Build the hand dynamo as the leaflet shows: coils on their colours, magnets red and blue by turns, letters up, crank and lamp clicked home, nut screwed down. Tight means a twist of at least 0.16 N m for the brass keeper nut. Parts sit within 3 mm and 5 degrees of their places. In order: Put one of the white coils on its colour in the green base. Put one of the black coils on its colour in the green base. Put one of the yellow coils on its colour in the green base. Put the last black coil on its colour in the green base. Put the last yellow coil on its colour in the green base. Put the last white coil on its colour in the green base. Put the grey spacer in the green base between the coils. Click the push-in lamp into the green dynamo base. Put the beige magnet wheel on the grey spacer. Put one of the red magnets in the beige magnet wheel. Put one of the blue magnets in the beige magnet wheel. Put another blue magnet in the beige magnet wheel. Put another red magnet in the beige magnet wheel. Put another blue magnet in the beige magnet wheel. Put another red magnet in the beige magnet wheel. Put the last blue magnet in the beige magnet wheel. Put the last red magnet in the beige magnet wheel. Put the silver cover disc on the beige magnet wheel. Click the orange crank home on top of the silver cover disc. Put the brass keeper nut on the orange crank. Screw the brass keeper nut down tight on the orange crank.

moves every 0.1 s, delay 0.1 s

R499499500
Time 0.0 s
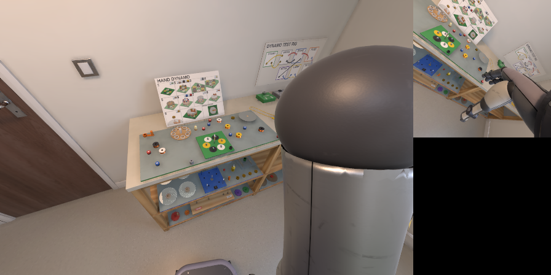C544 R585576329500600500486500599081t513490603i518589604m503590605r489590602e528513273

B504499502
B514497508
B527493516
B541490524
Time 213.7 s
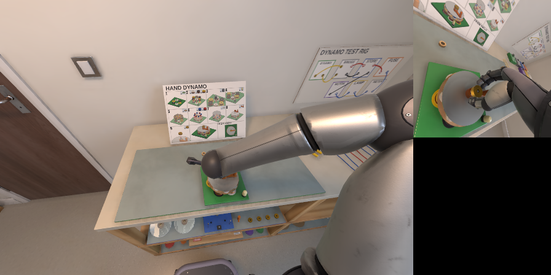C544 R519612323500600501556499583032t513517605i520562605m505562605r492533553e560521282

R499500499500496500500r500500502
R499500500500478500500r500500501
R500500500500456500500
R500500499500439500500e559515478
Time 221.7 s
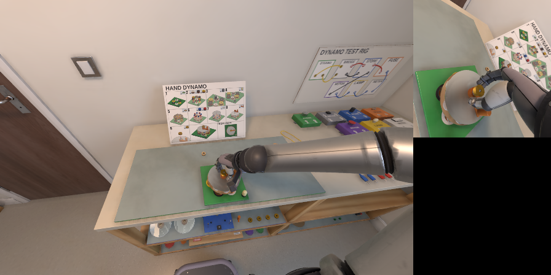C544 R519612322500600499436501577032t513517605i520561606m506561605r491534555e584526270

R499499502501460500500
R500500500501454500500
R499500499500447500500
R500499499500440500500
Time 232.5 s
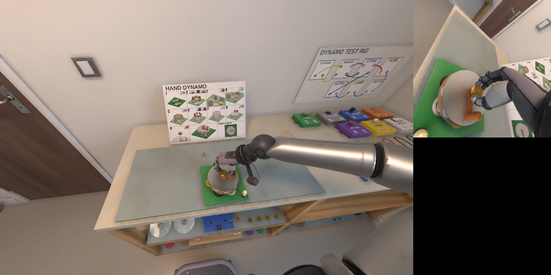C544 R518613323500600501411500545020t512523604i521555605m505555605r492536547e596544273

R499499499500533500500t502507499i499495499m500497499e452437489
R499499498500533500500e462455492
R499499498499534501500e486485499
R499499499500536501500t503509498e505508506
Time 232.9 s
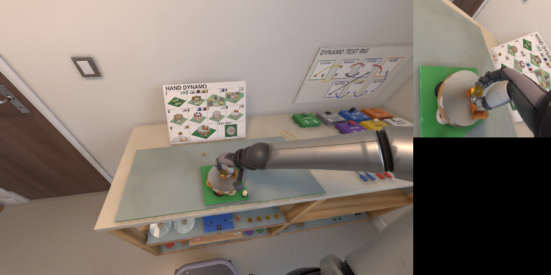C544 R519613323501600501433500574020t512522604i521555605m505555605r492536547e584526269

R500499500501538501500t504510498m500495499
R500499501501546501500i498494499m500494498
R499499500501556501500t502510497i498493498m500493497
R499499500500565501500
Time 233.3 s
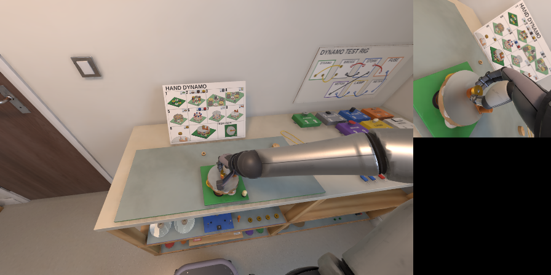C544 R518613323500600500470500595020t514523604i520555606m505556605r492536547e584528272

R499499500501569501500m500494498
R499498499501554500500
R499498499501533500500
hold
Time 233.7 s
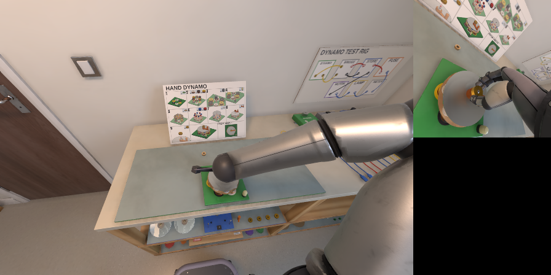C544 R519612323500600501535500594020t512523604i520554605m505556605r492536547e569523280

R500499499500505500500
hold
hold
hold
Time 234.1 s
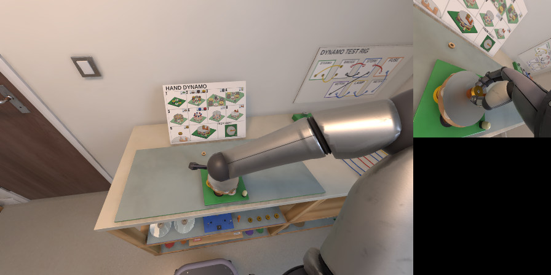C544 R519612323500600501542499591020t511523604i520554605m505555605r492536547e565522281

Rt503507499i499497499m500497499
Rt500501500i500499500m500499500
Rt500499500i500501500m500501500
Rt500498500i500502500m500503500
Rt500497500i500504500m500504500
Rt501496500i500506500m500504500r500499501
Rm500503500r500499504
Rt501498500r500498505
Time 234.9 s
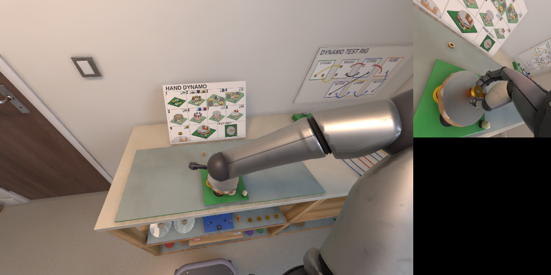C544 R519612323500600501542500591030t511518604i520560606m505560605r492536547e565522281

Rr500498505
Rr500499504
Rt501500500r500500503
Rr500500502
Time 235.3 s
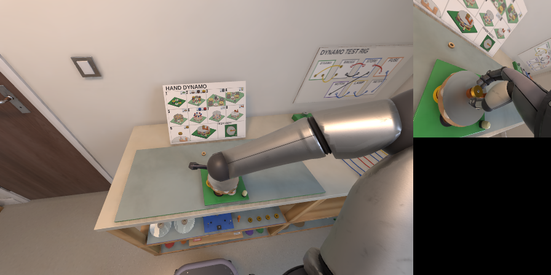C544 R519612323500600501542500591032t512517604i520562606m505561605r492534554e565522281

R498500499500492500500
R499500500500472500500r500500501
R499500500499452500500e547515483
R500499499500438500500
R500499498500440500500
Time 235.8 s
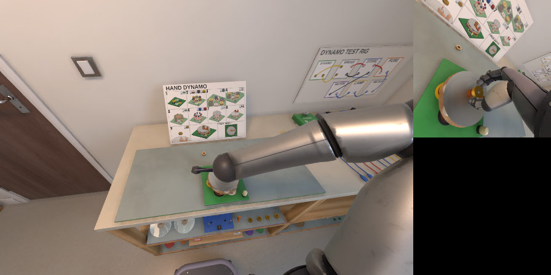C544 R519613323500600500521500598032t513517604i520562606m505561605r492534555e571523279

R499499499501457500500
hold
hold
hold
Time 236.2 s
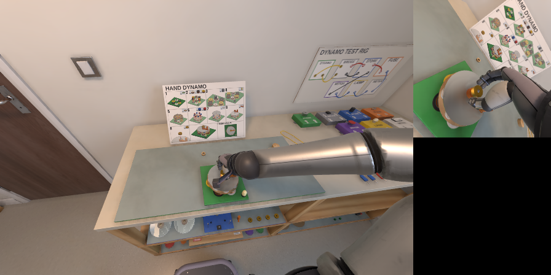C544 R518612323500600500469500595032t513517604i520562606m505561605r492534555e583529273

hold
hold
Rt500504500i500495500m500495500
Rt500505500i500494500
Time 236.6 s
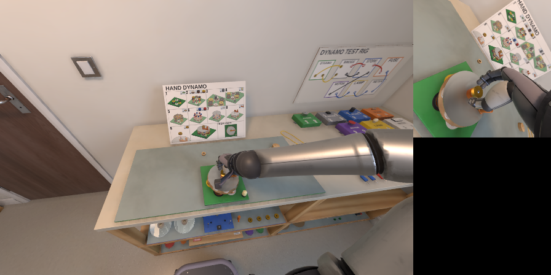C544 R518612323500600500467500594032t513517604i520562606m505561605r492534555e584529273

Ri500494500m500495500
Rt500504500i500494500m500494500
Rt500499500i500494500m500494500
Rt499500500i500498500m500499500
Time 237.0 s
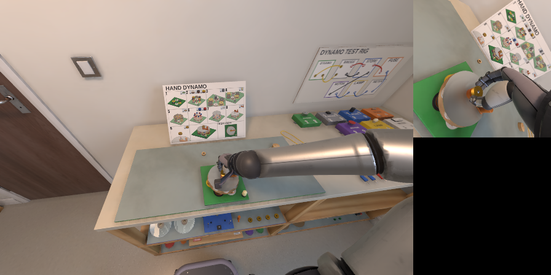C544 R518612323500600500467500594022t513521605i520555606m505556606r492534555e584529273

Rt501512497i499495498m500495497r500500499
Rt502524492i498491496m499490495r500500497
Rt503530488i497486495m499486493
R499499499500505500500t503528489
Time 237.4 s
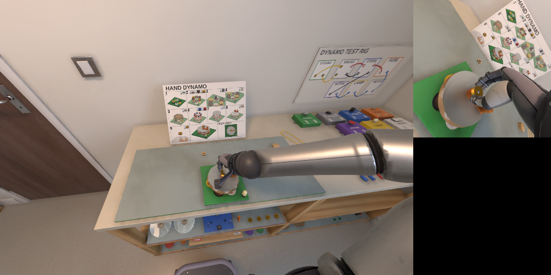C544 R518613323500600500467500594019t513523604i520553605m505555605r492534554e584529273

R499499499500509500500t502525491i498487496r500500498
R499499499500514500500t501519494i499490497m500489496r500500498
R499499499500515500500t502521492i498489496r500500498
R499500499500516500500m500488495r500500498
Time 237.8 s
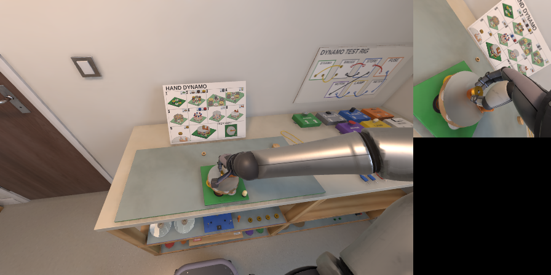C544 R518612323500600500476500597018t512523604i521553605m505555605r492534551e583528273

R500500500500516500500t504521493r500500498
R500499500500516499500t506524492i498488496m499486494r500501498
R500499500500517499500t507526490i498487495m499484493r500501498
R500499499500517499500t507528489
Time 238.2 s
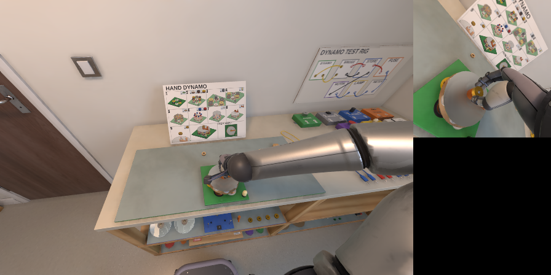C544 R518612323500600500493500600018t510523604i520552605m506555606r492534549e579526276

R500500499500517500500t508528489i497487495r500501499
R500499499500516500500
R500500499500516500500
R500499499500516500500t510528488m497483492r500501499e486497508
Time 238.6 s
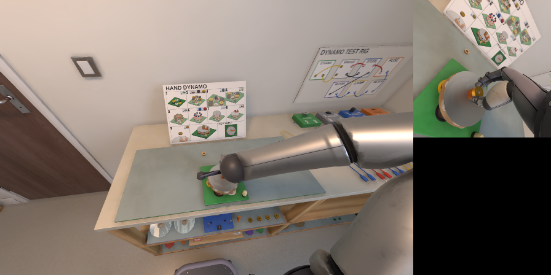C544 R518612323500600500510500599018t509524604i520552605m507556606r492535547e574524278

R500499499500516500500
R500499499500512500500
Rt512528488
hold
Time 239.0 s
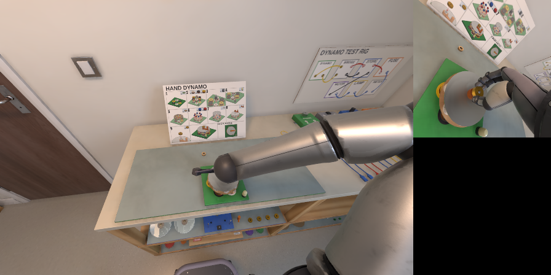C544 R518613323500600500525500597017t509524604i520552605m504555605r492536547e570524280

hold
Rt499522491i498488495m501483492
R502499496t493511495i498488496m501485494
R500498497m501486494
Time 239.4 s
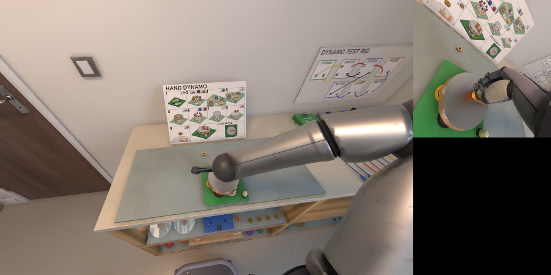C544 R518613323500600500527500596000t524543597i519548604m504552604r492536547e569523279

Rt492508497i498488496m500485494
R499499496500500500500i498487495
Rt493510496i498487495m500485493
Rt493510495i498486495m501484493
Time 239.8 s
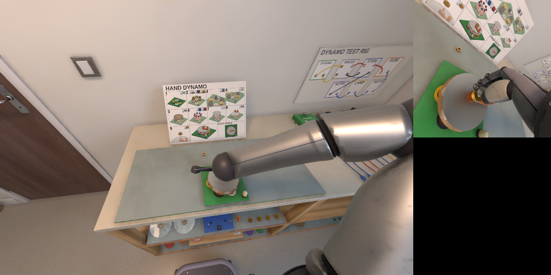C544 R518613324500600501527499596000t524543598i519547605m504551605r492536547e569523280

R500499495t494509495i498487495m500485493
R501500494t493501499i500494497m498491495r500499502
R501500493t492484504i501507500m497502498r500499504
Rt491474506i501515501m500511500r500497506
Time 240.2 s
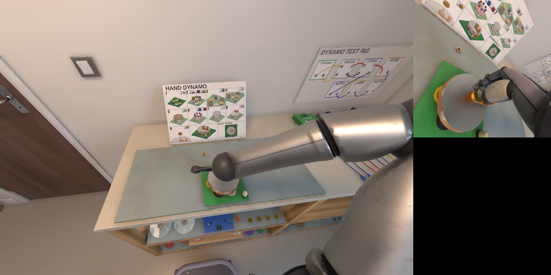C544 R518613324500600501527499596000t523543598i519547605m507550605r492536548e569523280

Rt490471506i501514501m500512500r500499505
Rt488468506m499510501r500499505
Rt487476502m499503500
Rt495495500
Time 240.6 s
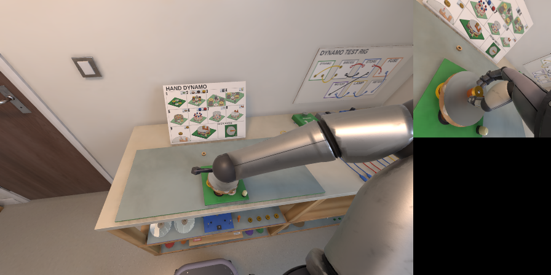C544 R518613323500600501527499596036t514514604i520562606m506563605r492534554e569523281

Rt500505500
Rt502508500
hold
R500499500
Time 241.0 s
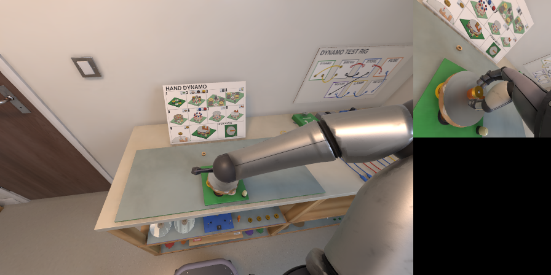C544 R518613323500600500527500596034t512515604i520562606m506562605r492534555e569523280

hold
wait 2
R499493499
R500485500t501495500i500504499m500504500
R504471500500497500500t501487500i500513499m500513500
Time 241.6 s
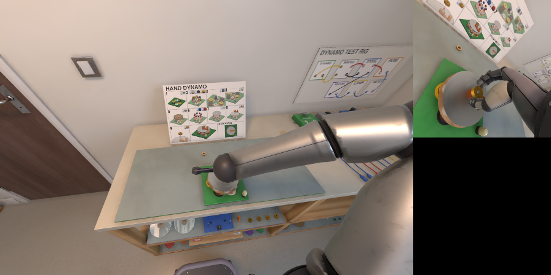C544 R518613323500600500527500596033t512517604i520562606m506562605r492534555e569523280

R510459501500493500500t500487500i500513500m500513500e536505473
R521452502500485500500t500491500e562527469
R532451503500479500500e579554469
R544457505500472500500e584581469
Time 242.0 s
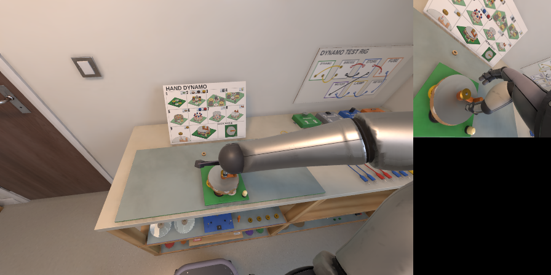C544 R521602323500600500521500598058t512504604i520575605m506575605r492534555e579524273

R551465506500467499500e575598470
R555475507500464499500e558602471
R554485506500465499500e539592473
R545495505500471499500e522569479
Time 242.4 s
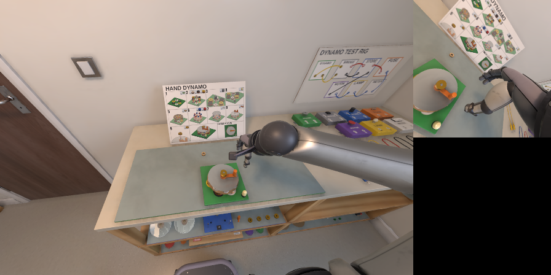C544 R535589325499600500488500599060t513503604i520576606m506576605r492534555e603551263

R532503503500479499500
R518505502
hold
hold
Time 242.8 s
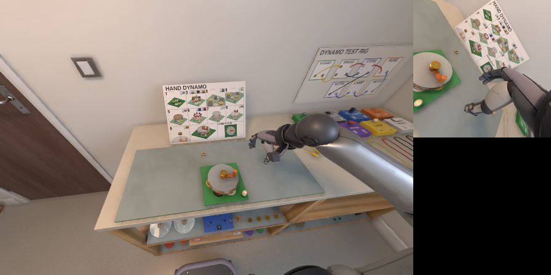C544 R547589327500600500462500593060t513503604i520576606m506576605r492534555e609569258

hold
hold
hold
hold
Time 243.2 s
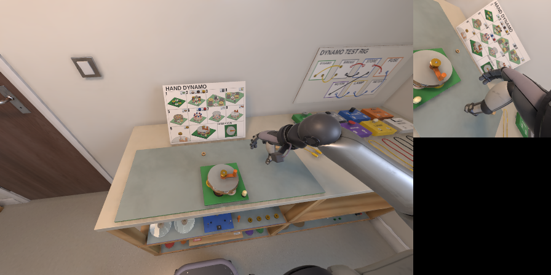C544 R548589327500600500461500592060t513503604i520576606m506576605r492534555e609570257

hold
hold
hold
hold
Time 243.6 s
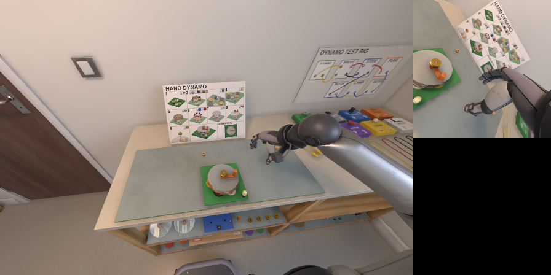C544 R548589327500600500461500592060t513503604i520576606m506576605r492534555e609570257

hold
hold
hold
hold
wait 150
done
